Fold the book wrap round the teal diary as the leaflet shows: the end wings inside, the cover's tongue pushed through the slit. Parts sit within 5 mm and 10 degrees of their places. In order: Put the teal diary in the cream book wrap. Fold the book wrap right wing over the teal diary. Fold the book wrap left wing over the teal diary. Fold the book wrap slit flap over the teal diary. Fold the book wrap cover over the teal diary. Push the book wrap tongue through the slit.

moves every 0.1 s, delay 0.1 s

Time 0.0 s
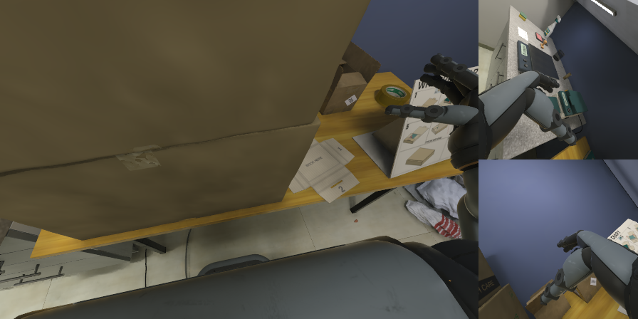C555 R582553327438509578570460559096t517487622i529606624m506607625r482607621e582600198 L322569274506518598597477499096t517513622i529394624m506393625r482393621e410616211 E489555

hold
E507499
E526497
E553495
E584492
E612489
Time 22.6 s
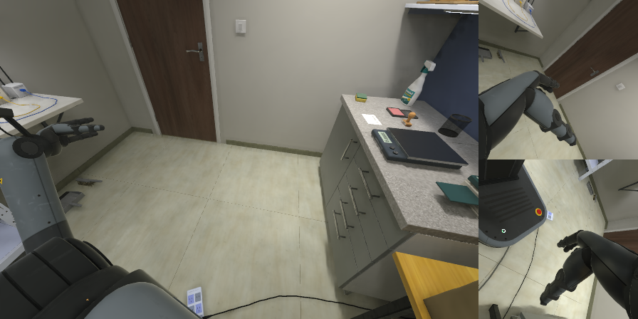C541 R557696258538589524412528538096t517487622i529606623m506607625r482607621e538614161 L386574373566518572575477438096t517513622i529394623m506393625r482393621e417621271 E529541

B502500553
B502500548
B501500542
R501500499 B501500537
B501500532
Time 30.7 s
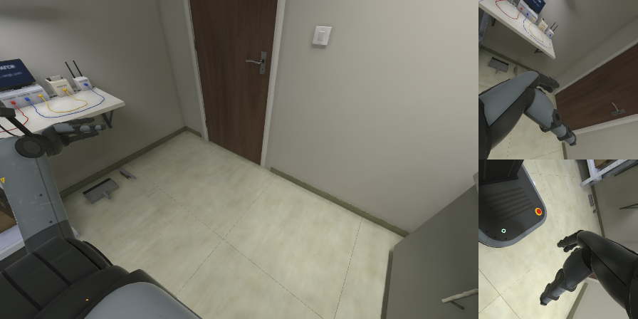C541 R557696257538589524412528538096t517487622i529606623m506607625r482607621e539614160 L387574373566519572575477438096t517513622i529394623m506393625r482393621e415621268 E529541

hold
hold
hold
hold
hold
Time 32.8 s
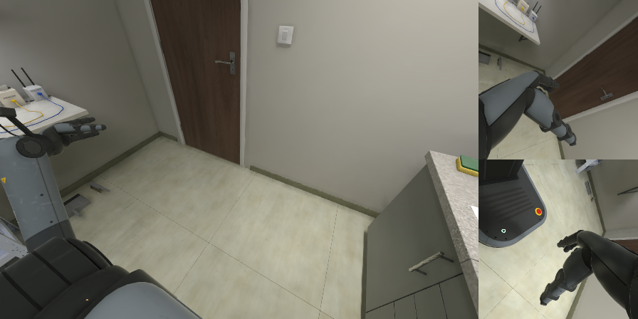C541 R558696258538589524412528538096t517487622i529606623m506607625r482607621e540614162 L387573374566518572575477438096t517513622i529394623m506393625r482393621e416621269 E529541

B500500449
R501500499 B500500446
L501500500 B500500442
B500500439
B500500435
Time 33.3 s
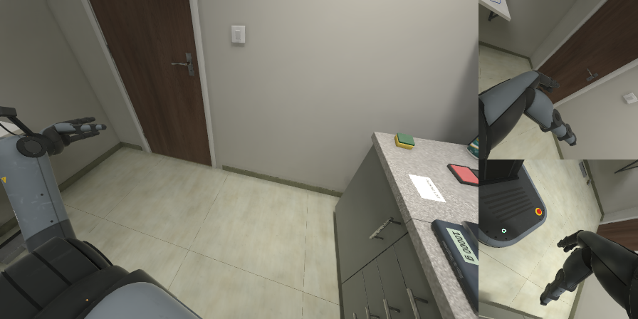C541 R558696257538589524412528538096t517487622i529606623m506607625r482607621e540614161 L388573374566518572575477438096t517513622i529394623m506393625r482393621e416621269 E529541

B501500432
B501500430
B500500427
B500500424
L500500500 B500500422
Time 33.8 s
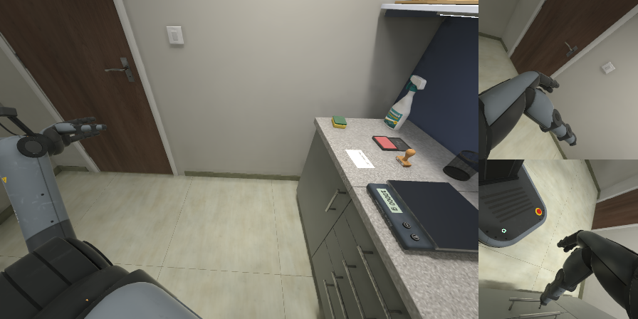C541 R558696257538589524412528538096t517487622i529606623m506607625r482607621e540614161 L388573374566519572575477438096t517513622i529394623m506393625r482393621e416621269 E529541

B500500421
B500500419
B500500417
B500500415
B500500415
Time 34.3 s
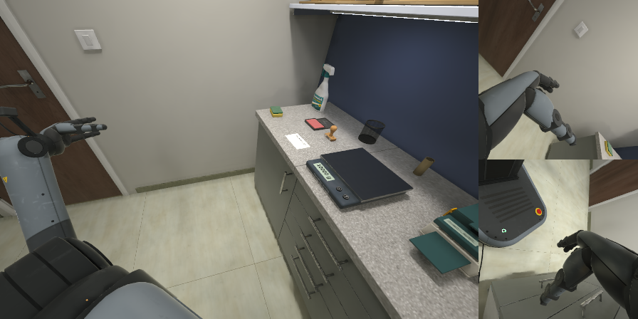C541 R558696257538589524412528538096t517487622i529606623m506607625r482607621e540614161 L388574374566518572575477438096t517513622i529394623m506393625r482393621e416621269 E529541

B500500414
B500500414
B500500414
B501500414
B501500414
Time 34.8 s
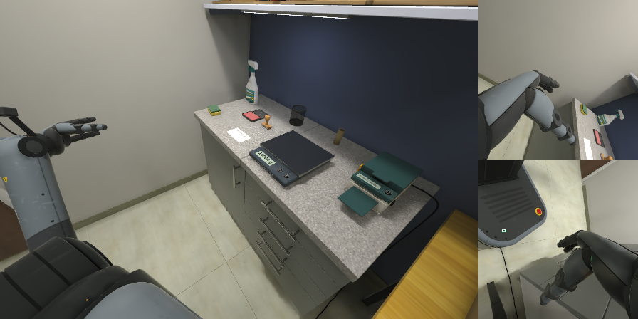C541 R558696257538589524412528538096t517487622i529606623m506607625r482607621e540614161 L388574374566518572575477438096t517513622i529394623m506393625r482393621e416621269 E529541

L501500500 B500500414
B500500416
B500500417
B500500418
B500500419
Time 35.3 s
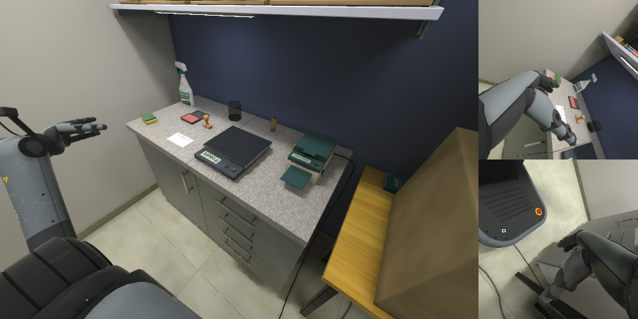C541 R558696257538589524412528538096t517487622i529606623m506607625r482607621e540614162 L388573374566518572575477438096t517513622i529394623m506393625r482393621e416621269 E529541

B500500422
B500500424
B500500427
B500500429
B500500432
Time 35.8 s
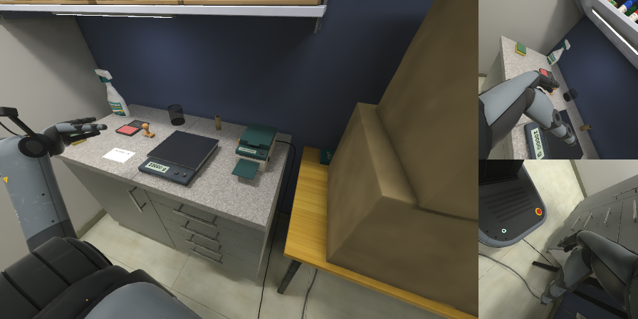C541 R558696257538589524412528538096t517487622i529606623m506607625r482607621e540614161 L388574374566518572575477438096t517513622i529394623m506393625r482393621e416621269 E529541

B500500434
L499499499 B500500438
B500500442
B500500446
B500500449
